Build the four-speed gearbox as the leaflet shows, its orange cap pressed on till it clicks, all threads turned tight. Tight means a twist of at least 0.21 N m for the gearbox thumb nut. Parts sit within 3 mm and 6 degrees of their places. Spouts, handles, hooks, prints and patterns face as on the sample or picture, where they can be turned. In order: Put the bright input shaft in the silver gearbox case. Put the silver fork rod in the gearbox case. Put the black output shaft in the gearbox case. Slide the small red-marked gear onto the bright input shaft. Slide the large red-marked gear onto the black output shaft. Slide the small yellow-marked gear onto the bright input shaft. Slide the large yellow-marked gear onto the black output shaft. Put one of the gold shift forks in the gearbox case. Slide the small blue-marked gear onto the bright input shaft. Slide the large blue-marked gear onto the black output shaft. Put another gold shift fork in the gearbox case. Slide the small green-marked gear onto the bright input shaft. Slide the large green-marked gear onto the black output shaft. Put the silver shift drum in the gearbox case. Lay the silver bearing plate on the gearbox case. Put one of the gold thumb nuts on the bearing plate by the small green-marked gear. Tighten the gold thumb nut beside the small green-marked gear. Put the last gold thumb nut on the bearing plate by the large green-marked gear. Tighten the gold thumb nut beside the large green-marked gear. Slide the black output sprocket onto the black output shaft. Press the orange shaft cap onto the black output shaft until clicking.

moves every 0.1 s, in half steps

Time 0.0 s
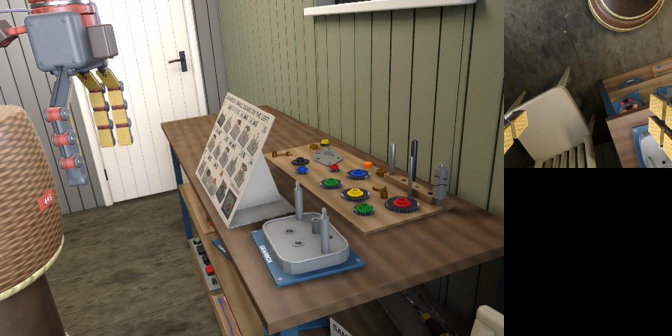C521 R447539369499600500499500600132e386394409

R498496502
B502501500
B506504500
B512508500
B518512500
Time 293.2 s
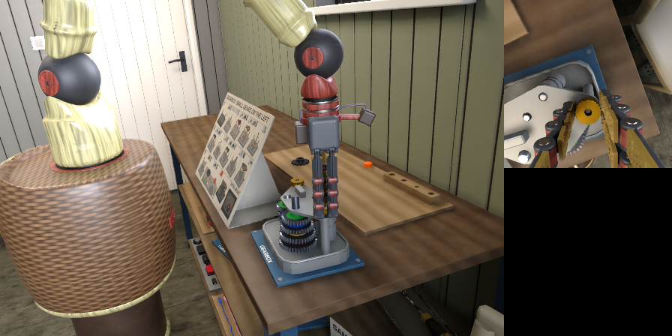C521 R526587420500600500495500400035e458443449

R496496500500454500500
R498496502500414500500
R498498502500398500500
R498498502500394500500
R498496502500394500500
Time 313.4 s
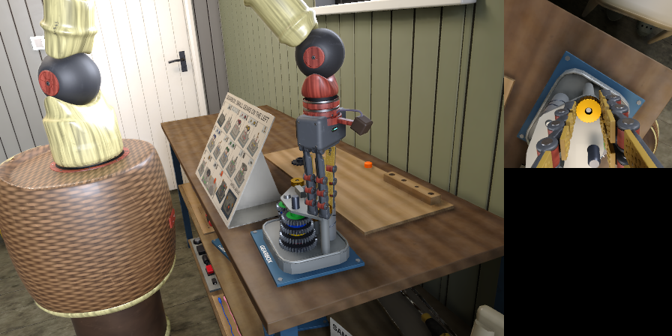C521 R526587420499600501433500426027e458443449

R496496500500590500490
R496496500498606500500
R496496500498608500500
R496496500500608500500
R496496500500608500500
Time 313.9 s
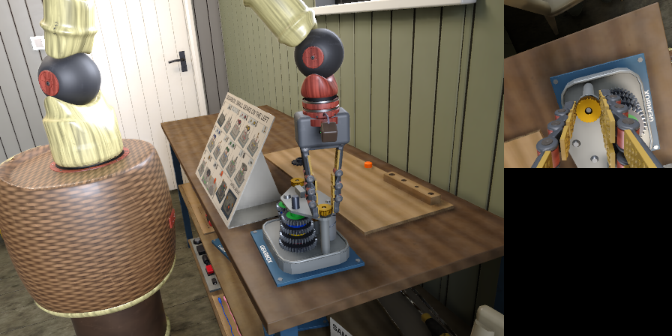C521 R526587420500600500400500508027e458443449

R496496500500608500500
R496496500500610500500
R496496500500610502500
R496496500500608502500
R496496500500608500500
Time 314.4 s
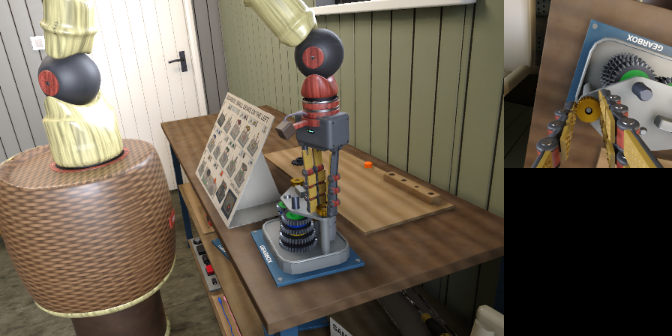C521 R526587420499600500453500588027e458443449

R496496502500608500500
R496496502500608500500
R496496502500608500500
R496496502500608500500
R498496502500606500500
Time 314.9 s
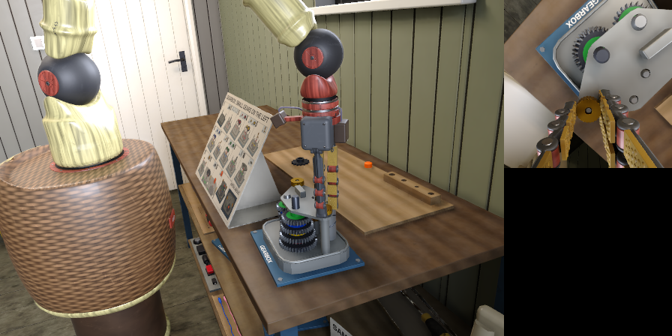C521 R526587420500600500550500587027e457443449

R498496502500606500500
R498496502500608500500
R498496500500608500500
R498496500500606500500
R498496500500606500500
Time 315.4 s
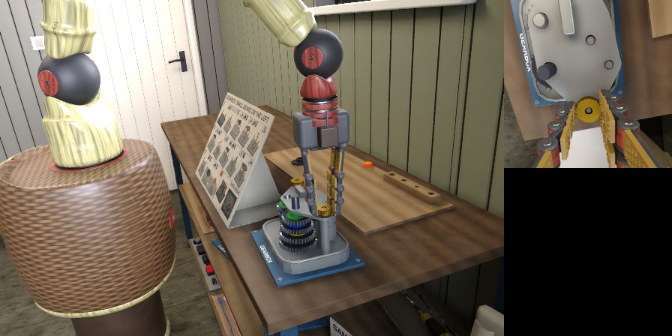C521 R526587420499600500600501506027e458443449

R498496500500604500500
R498496500500478500500
hold
hold
hold
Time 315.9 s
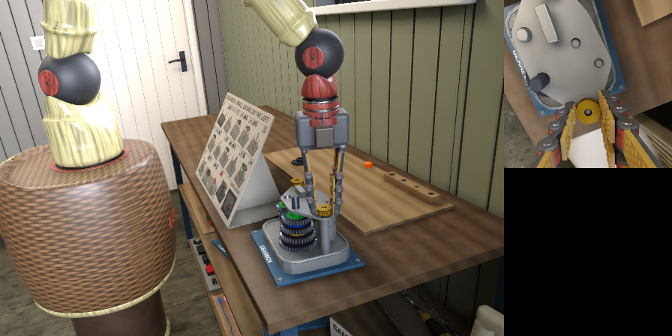C521 R526587421499600501600501495027e458443449

hold
R496496498500508500500
R496496498500520500500
R496496498498526500500
R496496498498526500500
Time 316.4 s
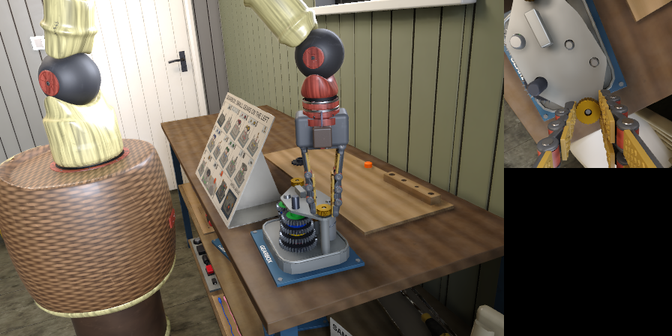C521 R526587421499600501598501483026e458443449

R496496498498526500500
R496496498500526500500
R496496498500520500500
R496496498498514500500
R496496498498512500500
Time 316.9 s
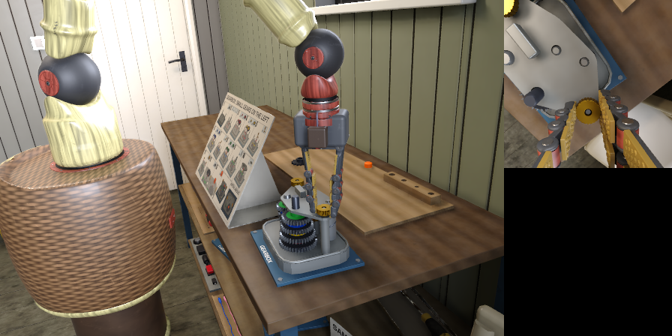C521 R526587421499600501593501464026e458443449

R496496498498510500500
R498496500500496500500
hold
hold
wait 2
R498496500500502500500
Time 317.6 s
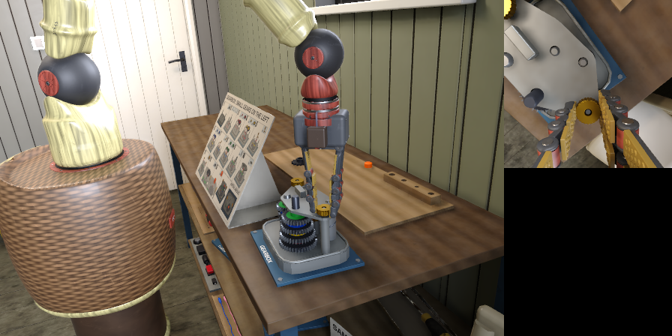C521 R526587421499600501593501463026e458443449

R498496500500506500500
hold
hold
R498496500500504500510
hold
hold
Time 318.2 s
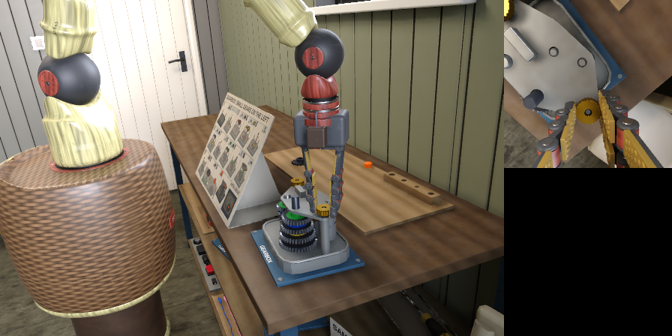C521 R526587421499600501592501461026e458443449

hold
hold
hold
R498494502
R496476502
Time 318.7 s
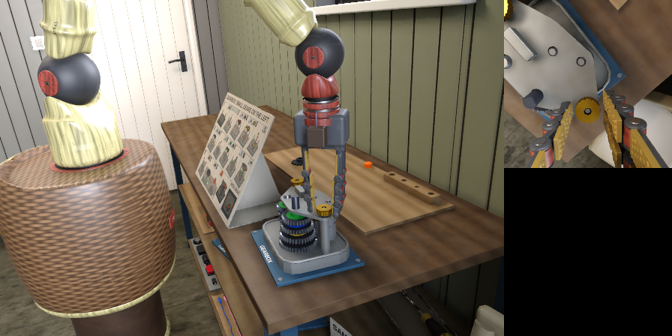C521 R526587421499600501592501460037e458443449

R498456506
R503436524498494500500
R506432550500490500500
R512460580500490500500
R517494599500490500500
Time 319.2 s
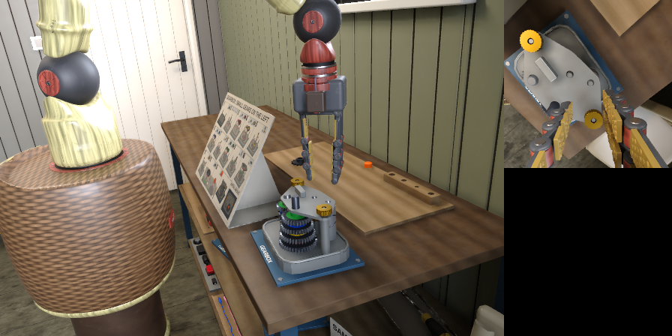C521 R528574433500600500594500466037e452436456

R521514609500490500500
R521518609500490500505
R517518609502492500500
R517516607502492500500
R517516607502490500500
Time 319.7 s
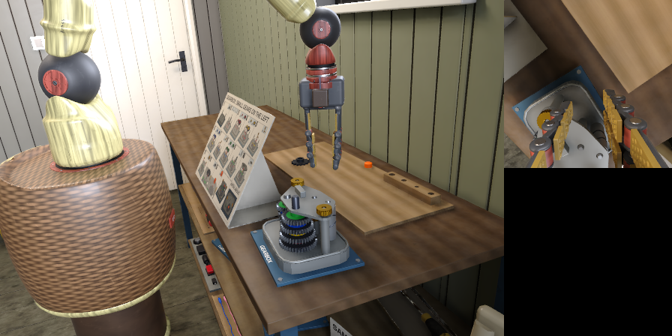C521 R534579462499600499597501474039e457438469

R515516607502490498500
R511516608502492498500
R507516608502492500500
R505516608502490500500
R503516608502490498500
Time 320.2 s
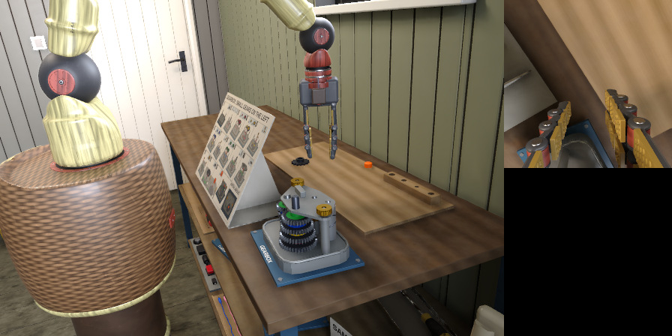C521 R537585492499600499599501483042e462442482

R499516608502492498500
R497516606502492500500
R495516606502490500500
R491516607502490500500
R489516607504490498500
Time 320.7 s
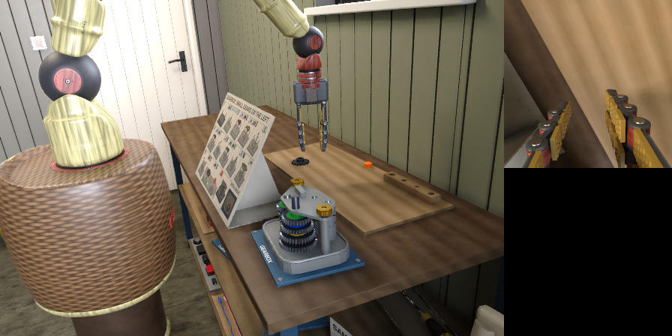C521 R536590521499600499600500491042e464446497

R485516605504492500500
R483516605502492500500
R483516607502492500500
R481516607502490500500
R483516603502490500500
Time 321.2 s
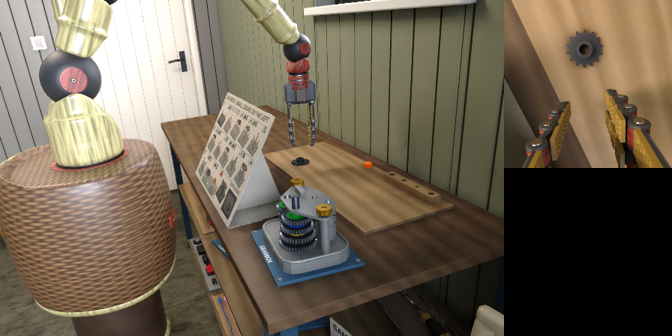C521 R532595551499600499600501500042e465452513

R485528593502492498500
R488542577502494498500
R490546547502496500500
R497538518
R498520500
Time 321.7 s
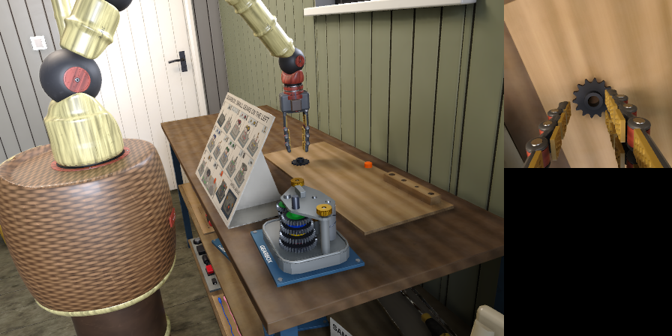C521 R530606565500600499600500504042e467462524

hold
hold
R498496498
hold
hold
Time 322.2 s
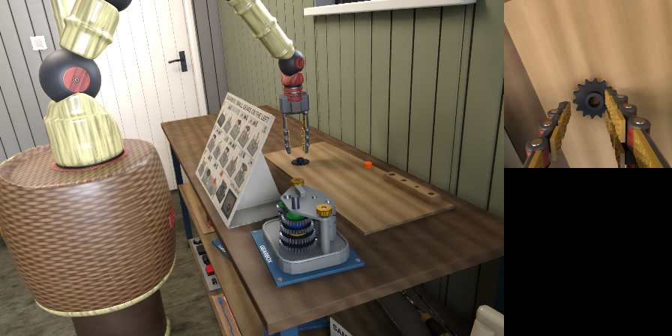C521 R530607565500600500600500504042e467462524

R500496496
hold
hold
hold
R504506498
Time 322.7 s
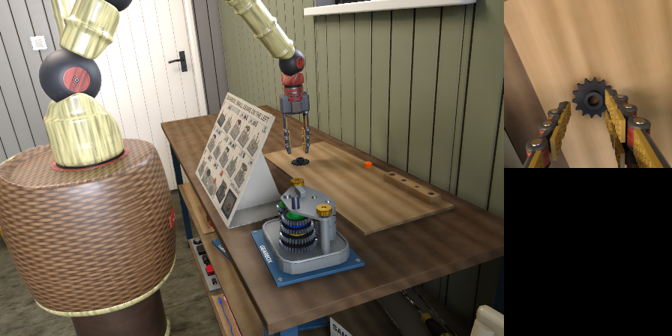C521 R530607565500600500600500504042e467462524

R510516498
R508522498
R504522498
R500520498
R498516498
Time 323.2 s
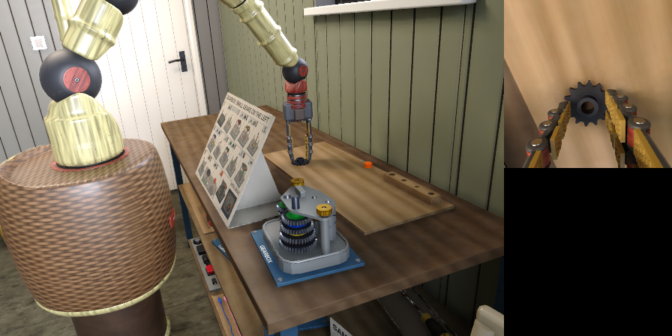C521 R532613565500600500600500504042e470467525

R498508498
hold
R498496498
R498496498500500500472
hold
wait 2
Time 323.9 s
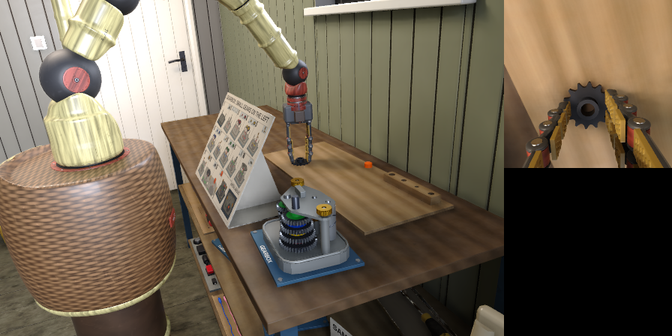C521 R532614565500600499600500504042e471468525

hold
hold
hold
hold
hold
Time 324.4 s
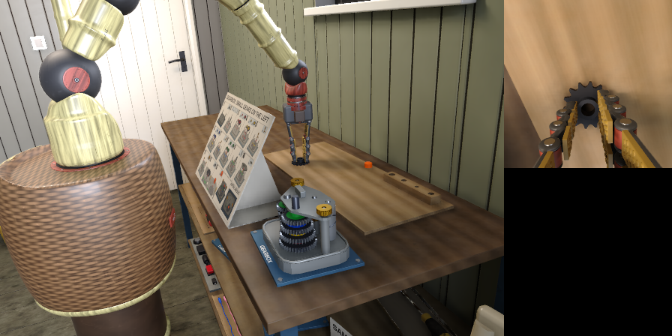C521 R532614565500600499600500504024e471468525

hold
hold
hold
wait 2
R496494498
hold
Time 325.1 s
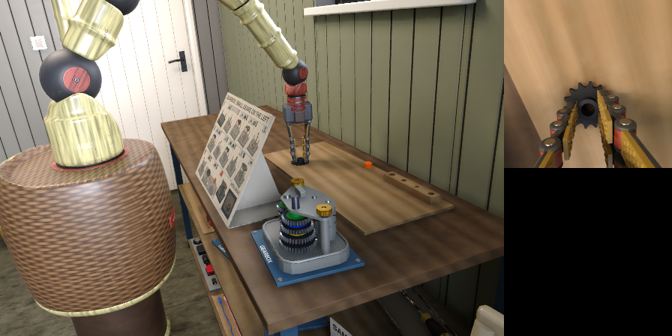C521 R532614565500600499600500504023e471468525

hold
R498496498
hold
R498492498
R498476498
R498454496
R497426488502498500500
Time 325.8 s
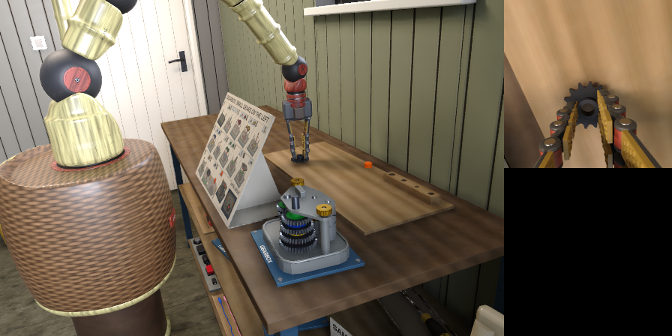C521 R532610565500600500600500504023e469465524

R499410476
R497420446500498500500
R498444416
R497464398
R499472392498498502500
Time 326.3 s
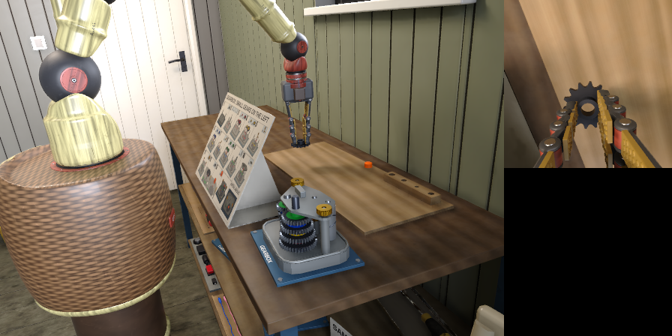C521 R532593548500600501600500506023e463451512

R497476392
R497476392498498500500
R497474392
R497474392498498500500
R497474392
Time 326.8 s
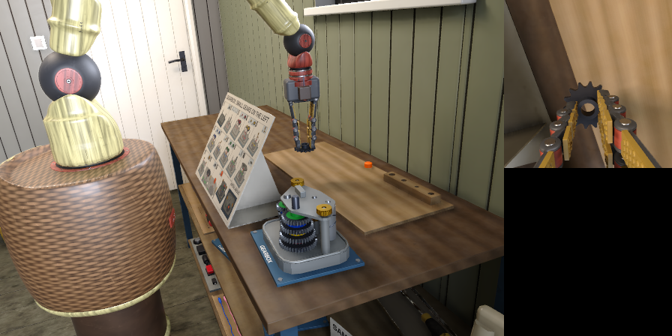C521 R531587520500600501600500507023e460443497

R497476392498498500500
R499476392
R499476392498498500500
R497476392
R497474392498498500500
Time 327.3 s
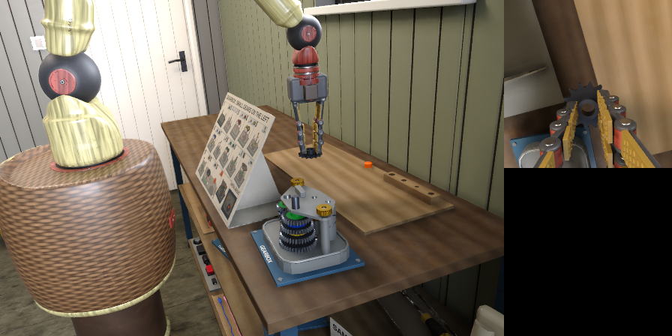C521 R531581491500600501600500509023e456438482

R495474392
R493476392498498500500
R487476393
R479476393498498500500
R471474395
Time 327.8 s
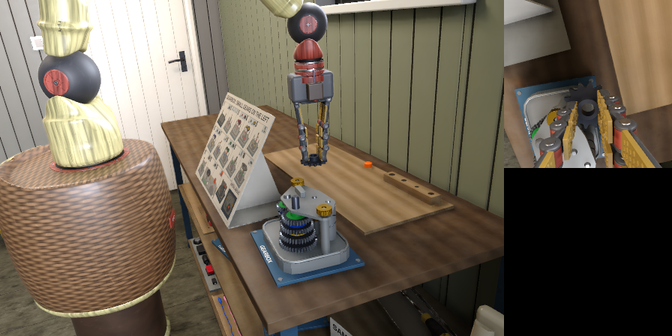C521 R528576462500600501599500511023e451434470

R463474398498498502500
R457476402
R453480404498498500500
R454494412498498500500
R458510424
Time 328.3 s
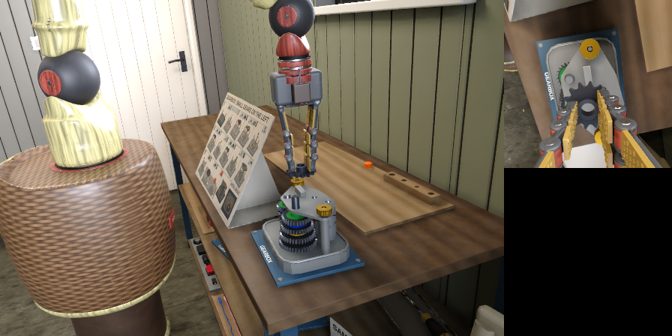C521 R517571437500600501599500512023e443431460

R474526451
R489534479
R498522496
hold
hold
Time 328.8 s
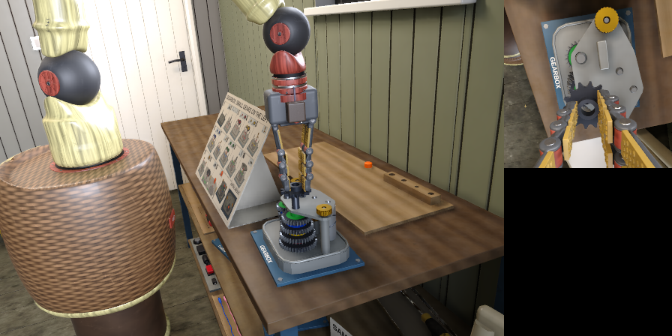C521 R514577430499600500599501512023e445433457

R496496502
hold
hold
R500498502
hold
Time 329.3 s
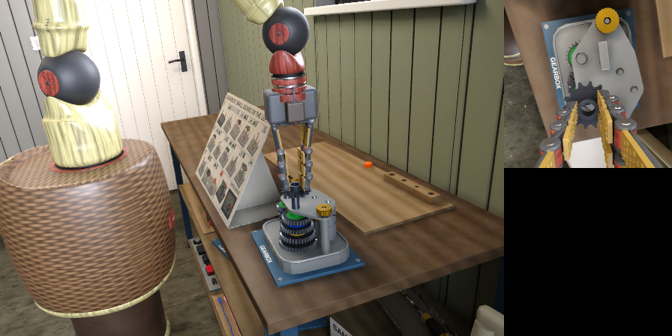C521 R514578430499600500599501512023e445433457

hold
R498496502
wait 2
R498498502500498500500
R496504502500496500500
R496508502500496500500
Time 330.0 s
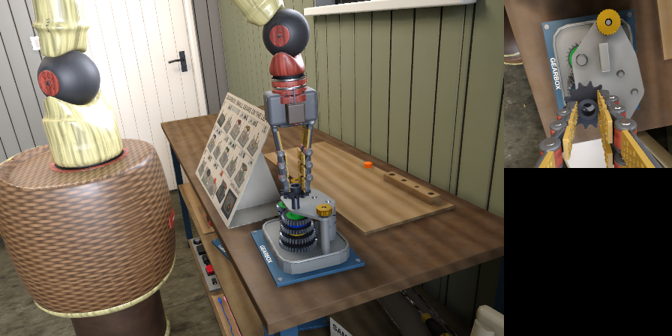C521 R514579430499600500599501514023e445433457

R496508502
R496506500
R496506500
R498508500
R498508502
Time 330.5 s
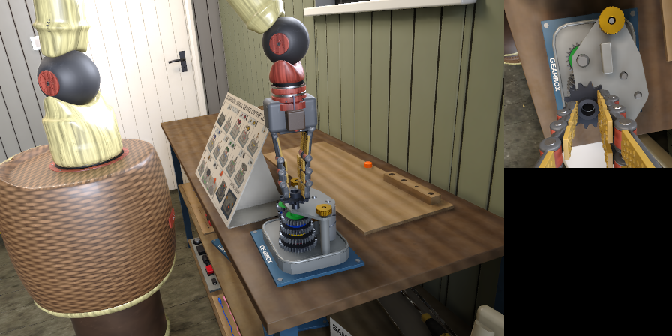C521 R513582430499600500599501515023e447435456

R498508502
R498506502
R498508502
R498508500
R498508500
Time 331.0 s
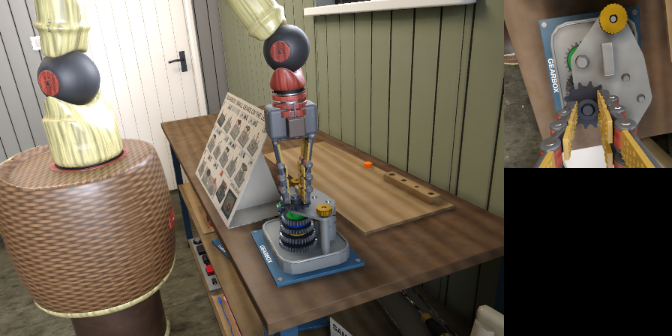C521 R513585430499600500599501515023e449436455

R498506502
R498506502
R498506500
R498504500
hold
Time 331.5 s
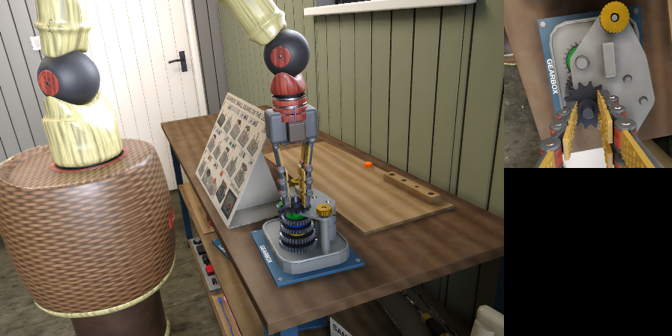C521 R513587430499600500599501515023e450437455

R498502502
hold
R498496500
hold
hold
hold
hold
R498498502500500500510
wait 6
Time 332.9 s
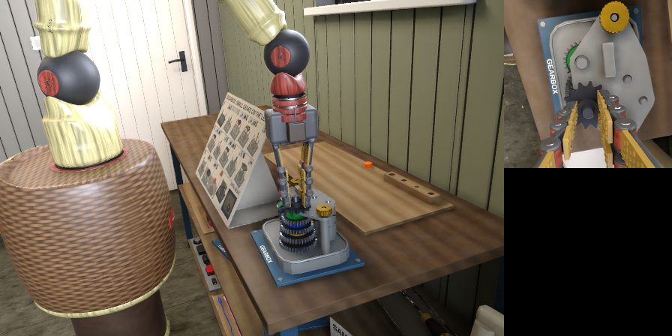C521 R513587430499600500599501515023e450437455

hold
hold
R498496500
hold
hold
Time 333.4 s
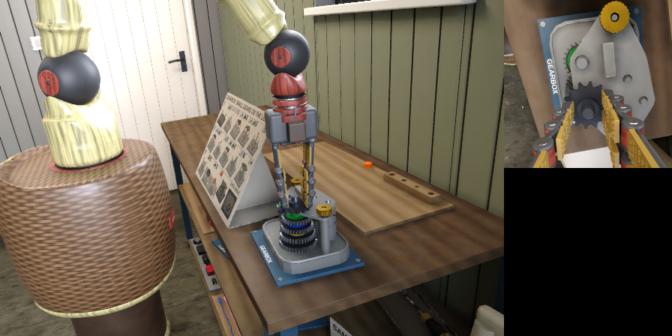C521 R513587430499600500599501515033e450437455

R498488500
R498472502
R503450512
R514434531500498500500
R531442555
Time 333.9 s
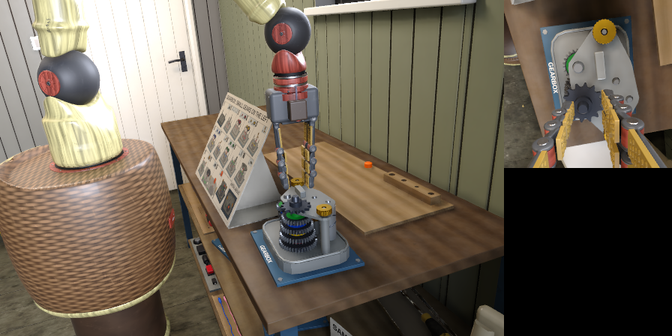C521 R516576435500600500599500515033e446433458

R546474578
R555504591502500500507
R559514595502498500500
R557514595
R555512595
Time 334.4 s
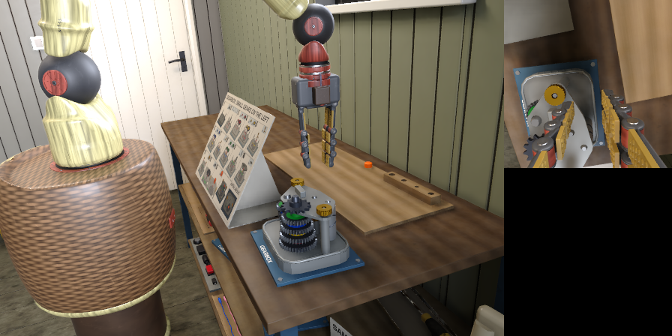C521 R531577459499600500599502516035e454436468

R555512595
R557514595
R557516595
R557514593502498498500
R559512593
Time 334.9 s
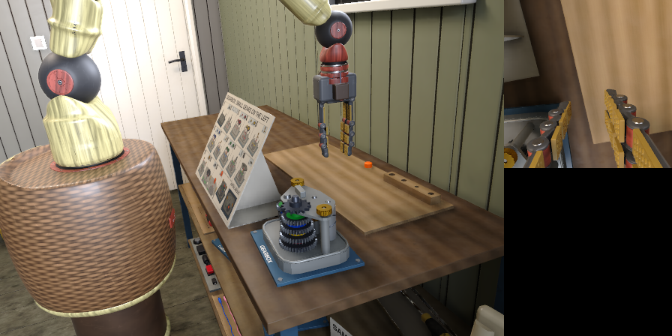C521 R547582485499600499599501517040e465444479

R557512593
R557514593
R557514593
R557514593
R557514591
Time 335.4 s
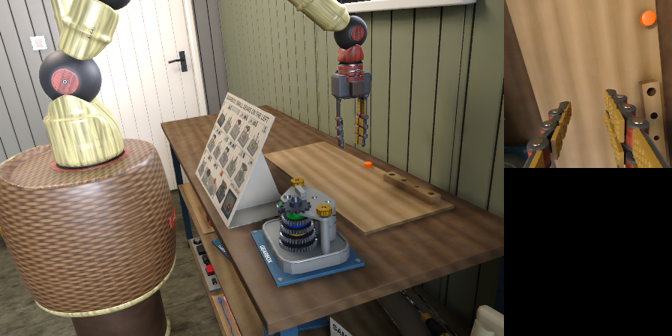C521 R563586511499600499599501517040e477455492

R557514591502498498500
R557512591
R557514591
R555518591
R548532578
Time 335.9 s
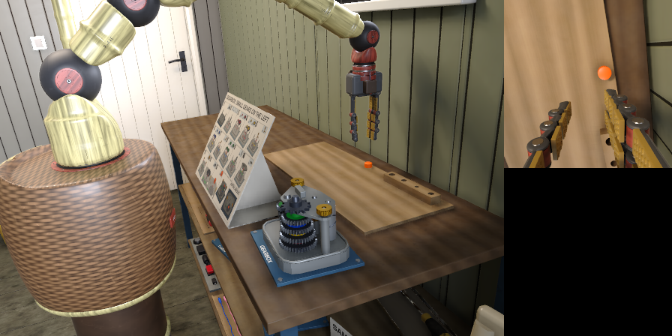C521 R579591536499600499598501518040e488473505

R533558554
R517572527
R504562508
R500536498
R496514496
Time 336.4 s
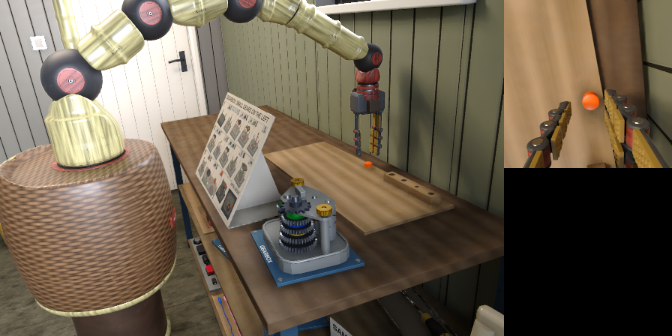C521 R582607542499600500598501518040e493488511

hold
hold
hold
hold
hold
R498494494
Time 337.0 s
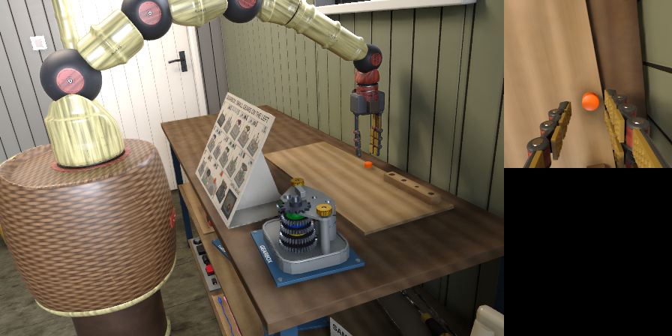C521 R582607542500600500598500518040e493488511

R496494494
hold
hold
hold
R502508498
R504522498
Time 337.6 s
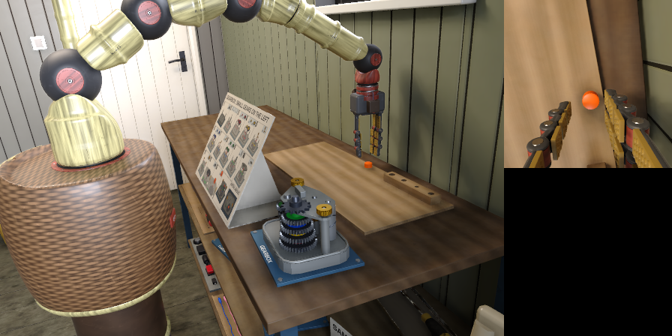C521 R582607542500600500598500518040e493489510

R504528498
R502526498500500498500
R498522498
R496520498
R498508498
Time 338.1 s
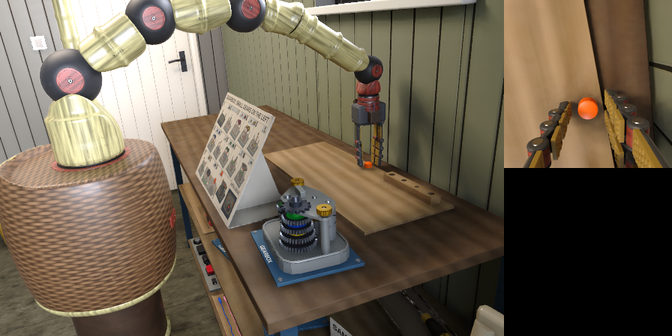C521 R583615542500600500598500518040e495495511

hold
hold
R496496498500500500472
hold
hold
hold
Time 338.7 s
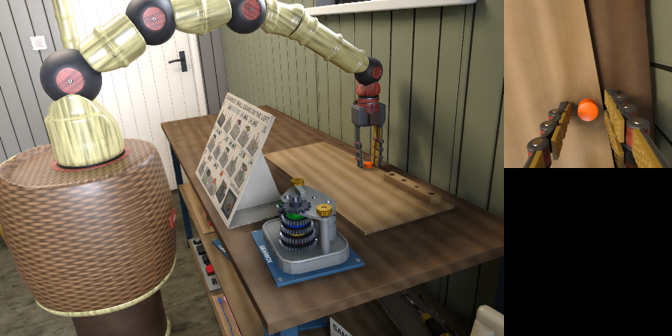C521 R583616542500600500598500518039e495495511

hold
hold
hold
hold
hold
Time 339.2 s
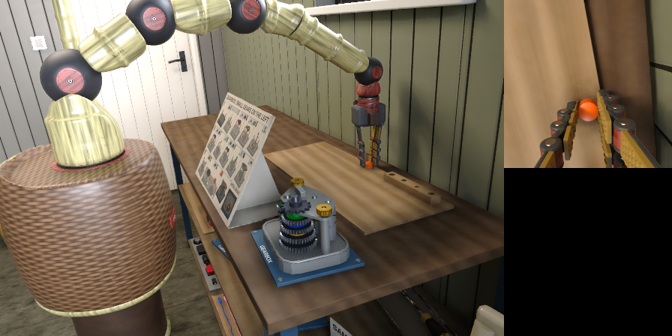C521 R583616542500600500598500518022e495495511

hold
hold
hold
R496476494
R494456490
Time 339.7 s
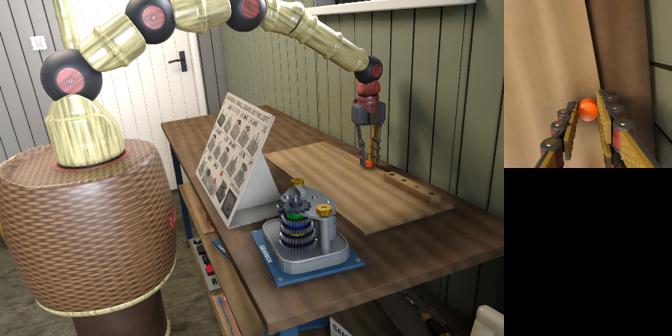C521 R583613541500600500598500518022e495494511

R483434473
R466430454
R457434434
R450448420
R446456415
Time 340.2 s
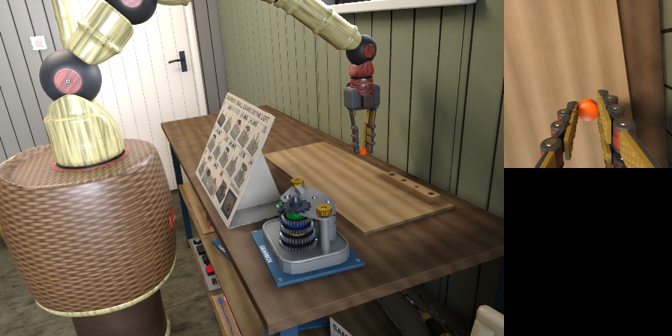C521 R573598526501600500598499518022e487473503

R446456415
R446456415
R446458415
R446458415
R446460413
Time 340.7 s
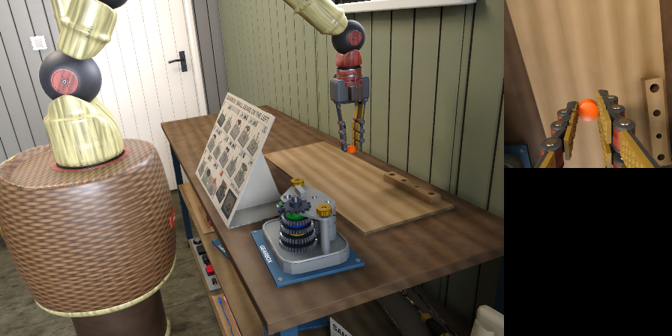C521 R559587503501600500598499518022e476455490

R446464413
R444468413
R444470411
R443474409
R441478409
